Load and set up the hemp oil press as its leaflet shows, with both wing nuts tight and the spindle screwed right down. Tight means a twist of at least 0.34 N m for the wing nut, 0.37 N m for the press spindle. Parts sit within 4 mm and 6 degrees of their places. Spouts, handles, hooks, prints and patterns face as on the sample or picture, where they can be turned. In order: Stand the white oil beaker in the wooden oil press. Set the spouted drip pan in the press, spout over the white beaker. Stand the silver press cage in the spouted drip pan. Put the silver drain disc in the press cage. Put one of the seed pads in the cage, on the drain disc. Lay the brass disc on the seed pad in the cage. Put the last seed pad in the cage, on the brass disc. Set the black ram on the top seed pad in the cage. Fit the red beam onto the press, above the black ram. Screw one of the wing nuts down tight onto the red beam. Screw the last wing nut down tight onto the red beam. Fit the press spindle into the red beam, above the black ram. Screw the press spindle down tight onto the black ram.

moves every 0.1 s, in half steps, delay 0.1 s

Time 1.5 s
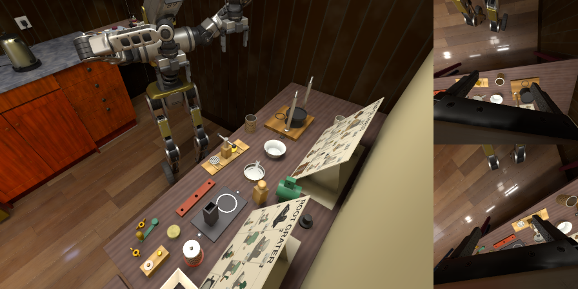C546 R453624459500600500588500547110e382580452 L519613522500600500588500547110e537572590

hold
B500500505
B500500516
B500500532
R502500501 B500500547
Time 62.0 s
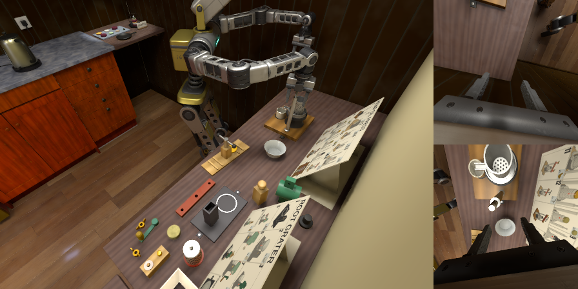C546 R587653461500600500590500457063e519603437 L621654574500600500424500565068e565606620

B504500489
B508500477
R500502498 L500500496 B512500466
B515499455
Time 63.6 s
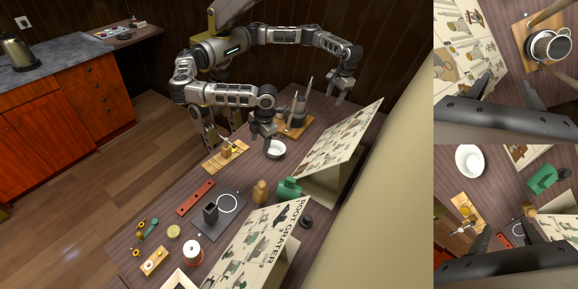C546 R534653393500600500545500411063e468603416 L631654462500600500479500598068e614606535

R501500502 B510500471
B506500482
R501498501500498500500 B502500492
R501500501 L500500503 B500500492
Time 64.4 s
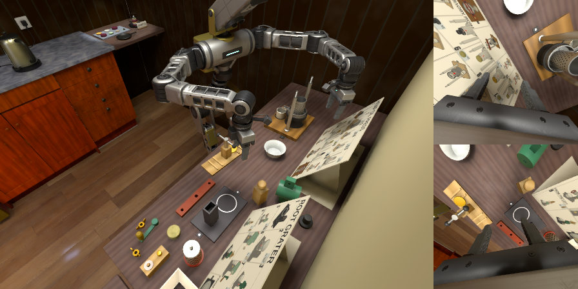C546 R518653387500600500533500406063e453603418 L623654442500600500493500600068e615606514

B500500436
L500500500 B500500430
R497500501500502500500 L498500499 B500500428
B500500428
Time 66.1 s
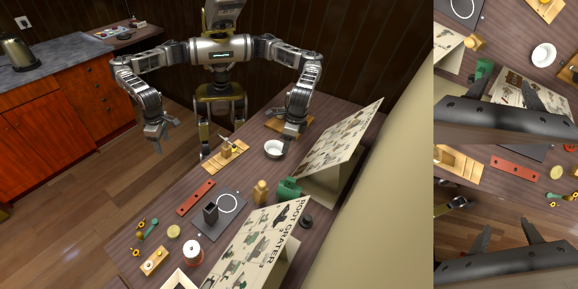C546 R444653397500600500483500401063e402603456 L562654394500600500542500591068e591606460

L549488528494478501500
L572484542491468502500
L586480551491462504500
L596478556490458506500
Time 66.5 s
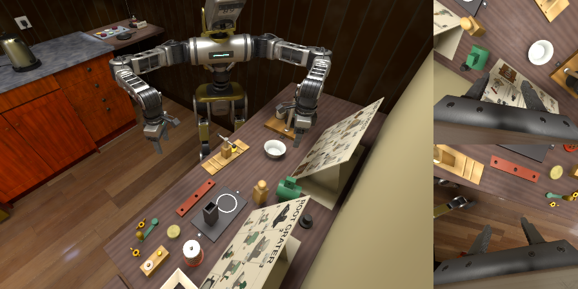C546 R444653397500600500483500401063e402603456 L574651401499600495525505597068e602606467

L602476557490456506500
L601476559490454508500
L601476559490454508500
L601478559492456508500
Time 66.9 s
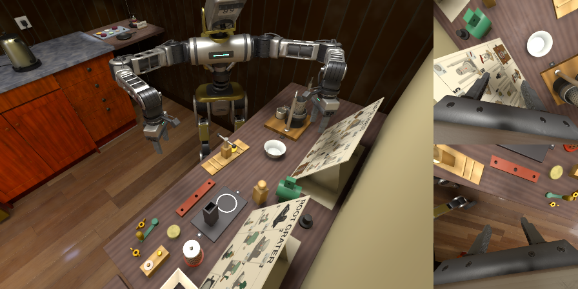C546 R444653397500600500483500401063e402603456 L597646414497599485490514598068e619606486

L601478559491456510500
L601476559491456510500
L601476559491456512500
L601478559491456512500
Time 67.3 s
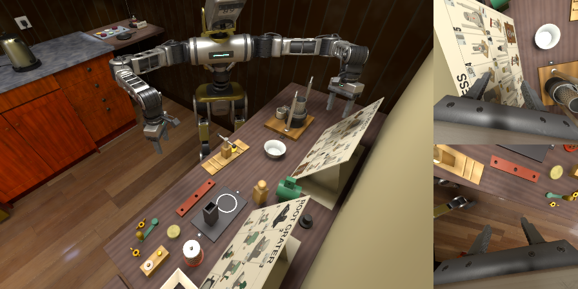C546 R444653397500600500483500401063e402603456 L619640427495597477456519588068e628608506

L601476559491456512500
L601476559490458514500
L601476559490458516500
L601476559492458517500
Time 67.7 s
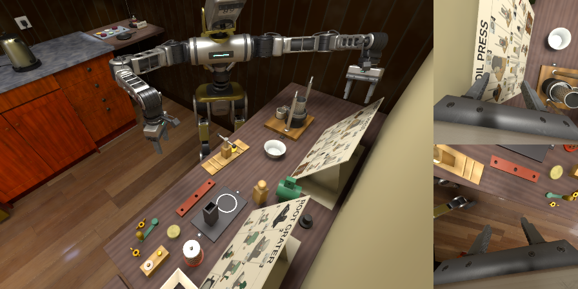C546 R444653397500600500483500401063e402603456 L642635441494594468428518567068e631610522

L602476557492458517500
L602478557491458519500
L597482558493460519500
L588496552494464517500
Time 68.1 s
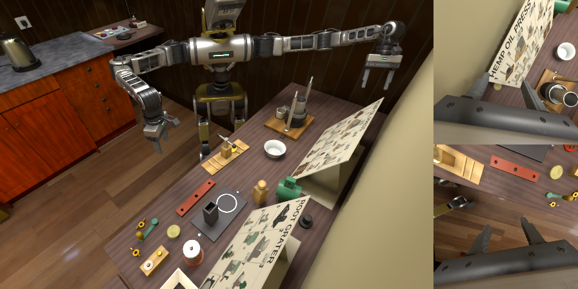C546 R444653397500600500483500401063e402603456 L664630454492591459408509539068e631611529

L572516542494470515500
L551548529496480509500
L531578516499488506500
L515602508500494502500
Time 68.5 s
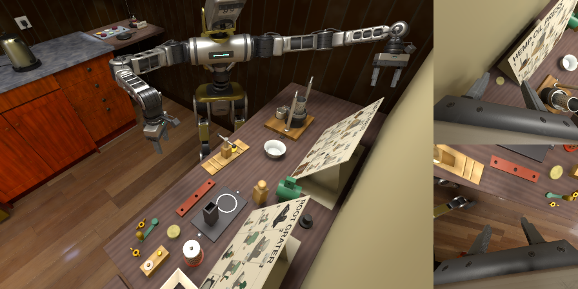C546 R444653397500600500483500401063e402603456 L678637462491588454402500520068e631611530

Re498500500 L503616503e497516530
L500620502
L498620500
L500622502
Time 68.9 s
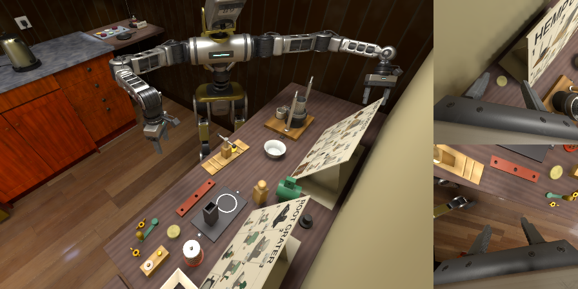C546 R444653397500600500483500401063e402603456 L680663462491588454402500519068e630614535

L500620500
L500614500
L500602500
L500582502
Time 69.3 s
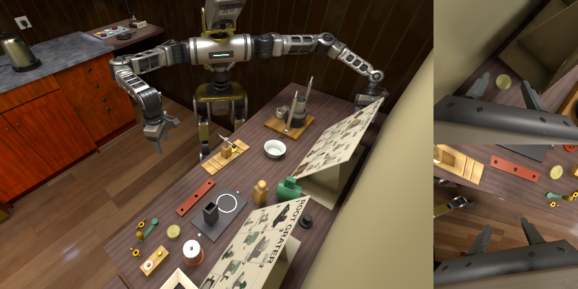C546 R444653397500600500483500401063e402603456 L679689462491588454402500519068e631615530

L500562500
L500540500
L500522500
L500510500
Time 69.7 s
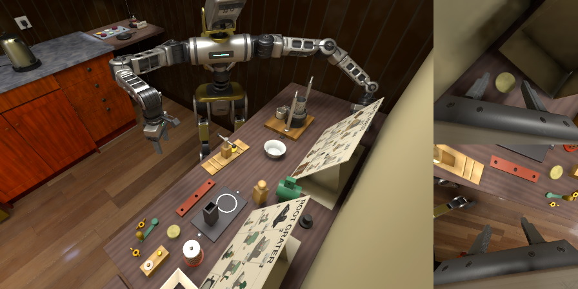C546 R444653397500600500483500401063e402603456 L680701463491588454402500519068e631618522

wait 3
L500500500
hold
hold
L496510501
L496518501
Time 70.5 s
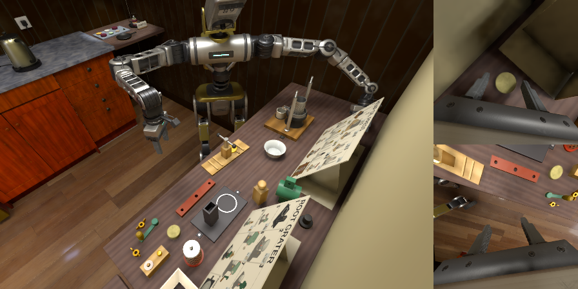C546 R444653397500600500483500401063e402603456 L680702462491588454402500519068e631619521

L496522501
L498522501500500498500
L498518500
L500510500
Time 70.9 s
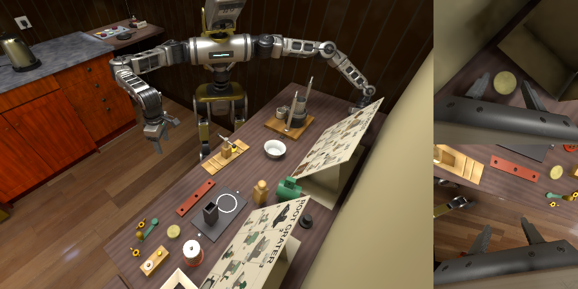C546 R444653397500600500483500401063e402603456 L679706463491588454402500518068e630620520

hold
hold
L500500500500500500478
hold
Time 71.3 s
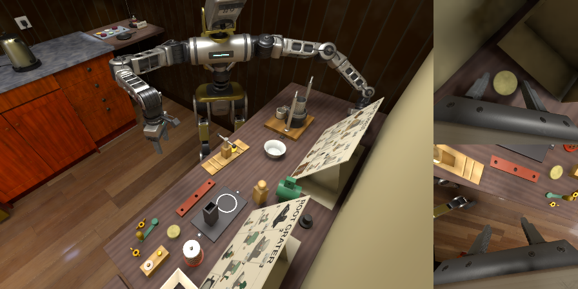C546 R444653397500600500483500401063e402603456 L679708463492588454402500518068e630621519

hold
hold
L500500500500500500496
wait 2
L500482500502504500500
L500460500502510499500
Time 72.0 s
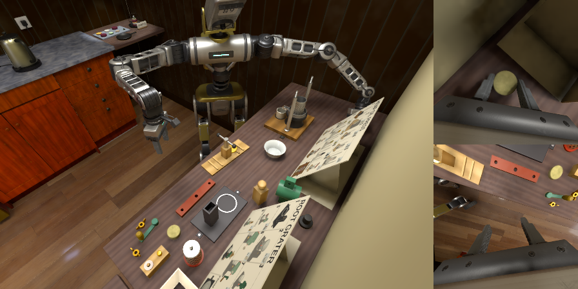C546 R444653397500600500483500401063e402603456 L679707463491589454402500519048e630621519

L498434501505518495500
L496412501508528494500
L498396501510538492500
L499388504512544493500
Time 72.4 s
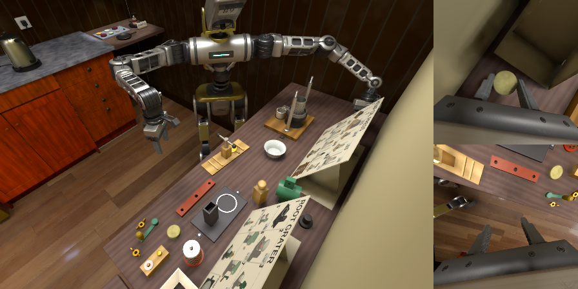C546 R444653397500600500483500401063e402603456 L678691463488591460407503536048e631616525

L499386506512546495500
L499384506510546494500
L495386503509546496500
L489392504509548498500
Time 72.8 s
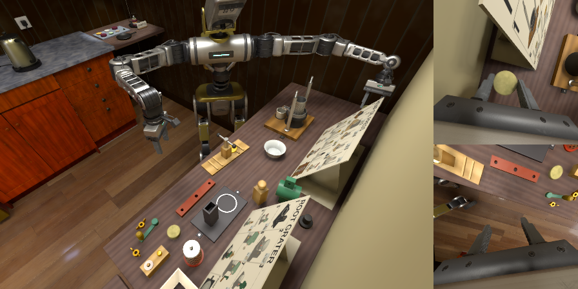C546 R444653397500600500483500401063e402603456 L678665464481594472424504565048e631613524

L471412510508550500500
L451436515506548501500
L429466522505548503500
L409490530505546503500
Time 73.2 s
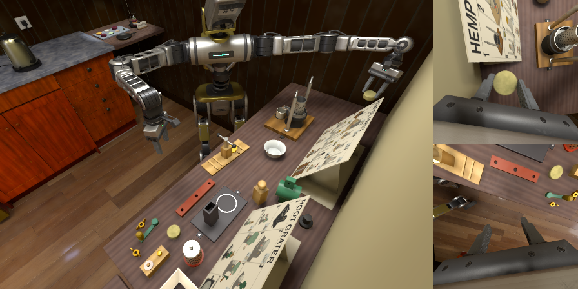C546 R444653397500600500483500401063e402603456 L670647467474596485453501588048e631609520

L394506532504546507500
Re500500498 L385512534504548509500e496532561
L383514536502548511500e494532552
L383516536501548513500e491528547
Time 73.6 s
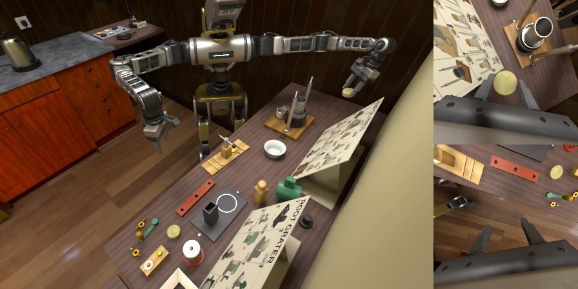C546 R444653397500600500483500401063e402603456 L647649475469595499487497599048e630615534

L382516538501548515500e492510543
L383516536500546516500e493494539
L387518535500542516500e492488533
L396518531500540516500e494494525
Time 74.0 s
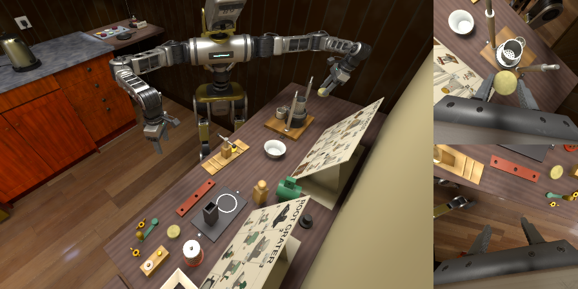C546 R444654397500600500483500401063e402603456 L622652483462592512522497597048e628618544

L418520524499532514500e495504511
L442524517499520512500e496504507
L467522509500510508500
L487518503501504504500
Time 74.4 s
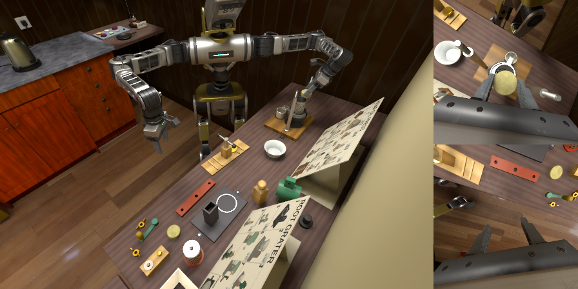C546 R444653397500600500483500401063e402602456 L606657488458589519542500591048e627618548

L498512500
hold
hold
hold
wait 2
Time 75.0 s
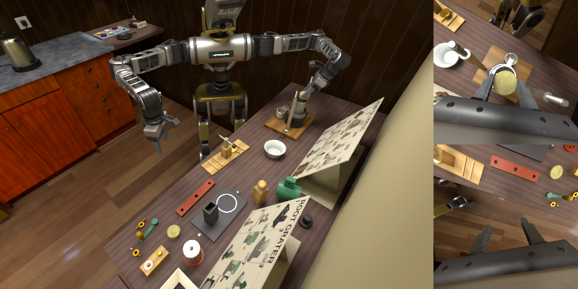C546 R444653397500600500483500401063e402602456 L606659488457588520543500590048e627617549

hold
L493506503
L486512505
L486514507
L488512505
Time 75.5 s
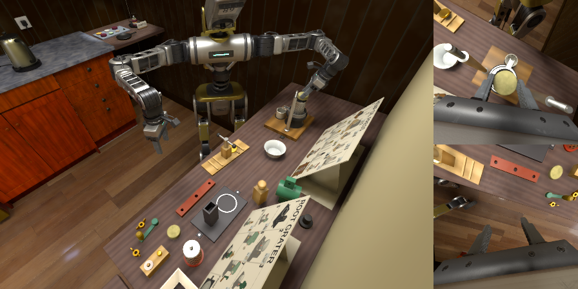C546 R444653397500600500483500401063e402602456 L604660488457588520543500590048e627617549

L493510503
L498508500
L500508500
L500508500
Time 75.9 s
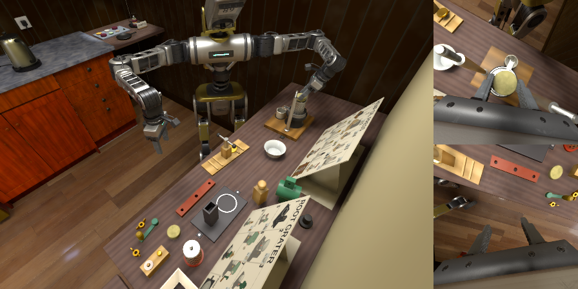C546 R444653397500600500483500401063e402602456 L602663489457588520543500590048e627617550

L500510500
L500510500
L500508500
L500504500
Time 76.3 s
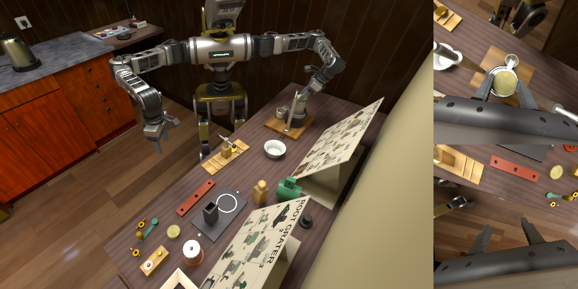C546 R444653397500600500483500401063e402602456 L602665489457588520543500590048e627617550

hold
hold
L500500500500500500513
hold
hold
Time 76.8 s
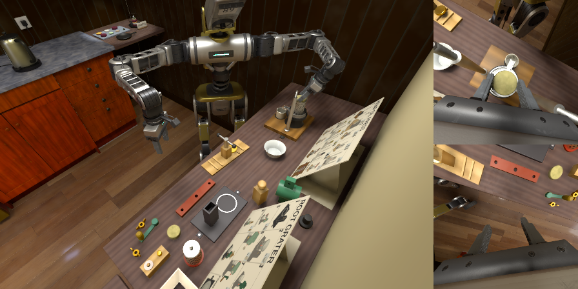C546 R444653397500600500483500401063e402602456 L602665489457588520543500590061e627617550

hold
hold
hold
L500470500
L500438500
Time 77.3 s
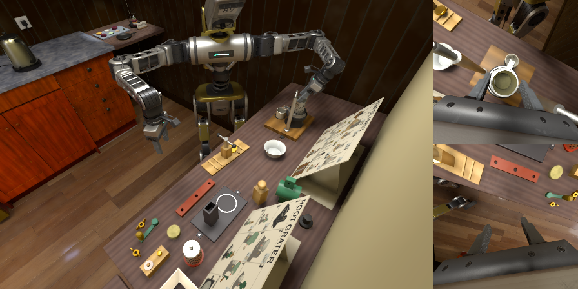C546 R444653397500600500483500401063e402602456 L602664489457588520543500590061e627617550

L498414500
L495402497500498498500
L482410490501494496500
L463426481504488493500
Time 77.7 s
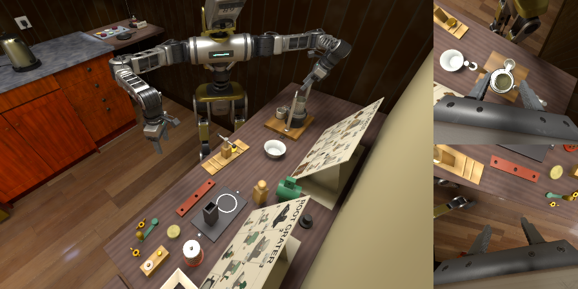C546 R444653397500600500483500401063e402602456 L602648489458588520542500591061e627616548

L440452467505478487500
L420478456506470483500
L405494451507464481500
L400502445505460481500
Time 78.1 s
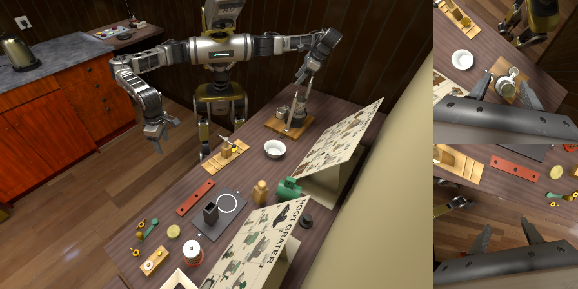C546 R444653397500600500483500401063e402602456 L587636481465592516524493597061e630613537

L397506442503460480500
L394508444503460480500
L394506444500458482500
L397506442500456484503
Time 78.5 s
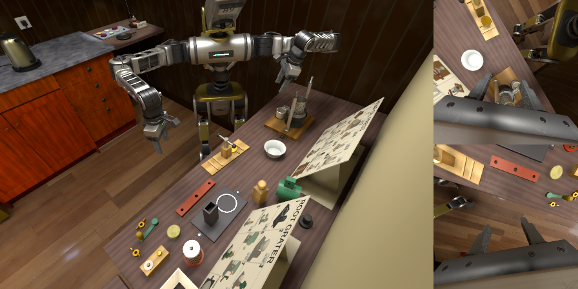C546 R444653397500600500483500401063e402602456 L567637470475596510496489599061e630607513

L397506442498456483500
L395506442496458483500e424456377
L394506444495458485500e411452390
L398508445493458486500e401456405
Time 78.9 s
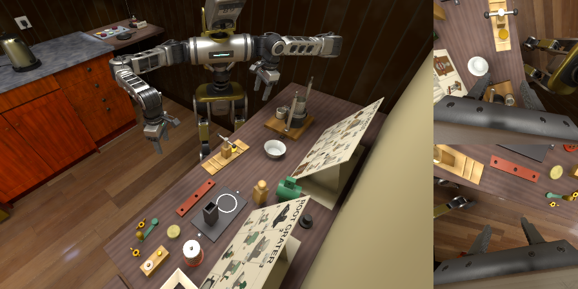C546 R444654397500600500483500401063e402603456 L541638457488599502460493591064e617599484

L409520450493462488500
L426536458494468490500
L448562469496476493500
L470586480497486495500
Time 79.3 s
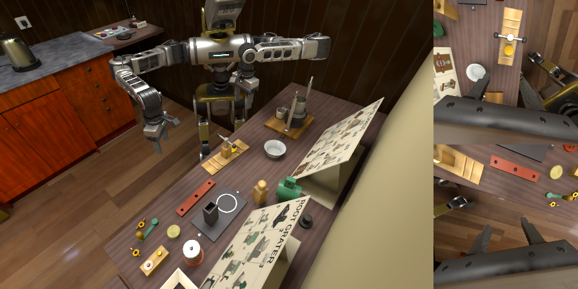C546 R444653397500600500483500401063e402603456 L523644447497600496437501578064e596592466

L488606489
L497616495
L500620500498500501500
L500618500e494554490
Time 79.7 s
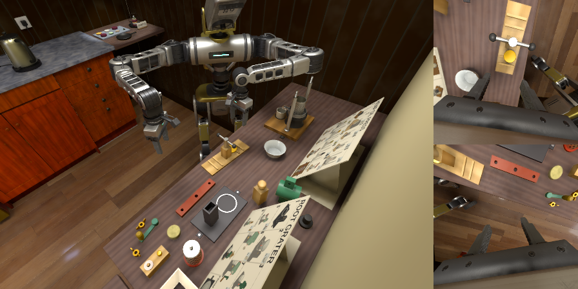C546 R444653397500600500483500401063e402603456 L520668445499600495434503575064e591602460

L502610500
L502600500
L502584500
L500562500
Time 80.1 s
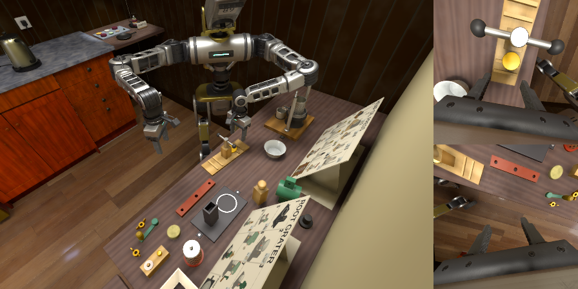C546 R444653397500600500483500401063e402602456 L520692445499600495434503575064e590615459

L500540500
L500522500
L500510500
hold
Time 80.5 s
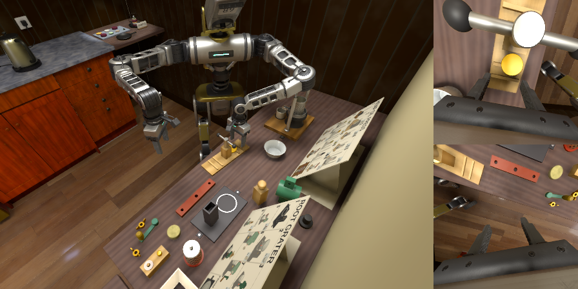C546 R444653397500600500483500401063e402602456 L520700445498600495434503575064e588621459

hold
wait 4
L491504494
L482508490
L475512486500500502500
